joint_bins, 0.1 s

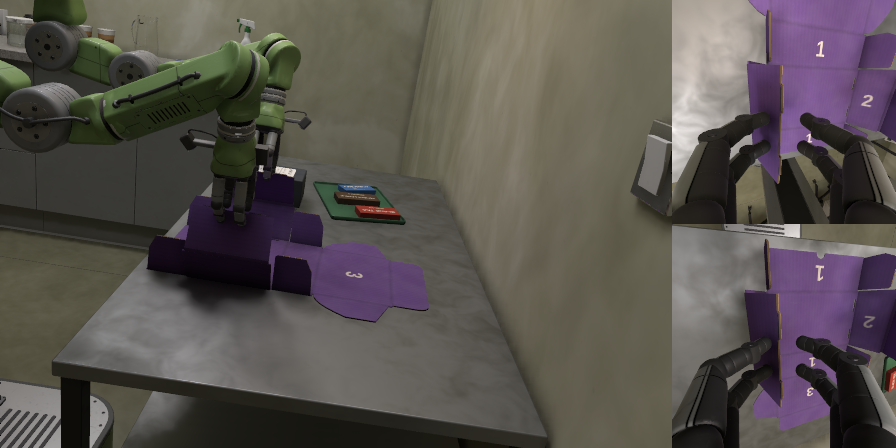R joints -1 -3 61 60 132 156 33, 522 -117 145, 0 29 -96, 1 96 29, 27, tips 18 -21 146, 18 21 147, -18 21 147, -18 -22 147. L joints 1 -7 73 46 139 147 -144, 525 136 145, -1 -29 -96, -1 -96 29, 33, tips 18 25 147, 18 -24 147, -18 -24 146, -18 24 147. Torso joints 718. Base. Camera 693 -1093 496, 1 94 -34, 99 5 15

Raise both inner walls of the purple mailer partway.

136 126 134 123 125 131 118 48 128 128 128 128 128 128 128 128 128 128 129 128 137 129 135 119 124 133 114 119 128 130 128 128 124 128 128 125 128 128 129 128 128 128 128 128
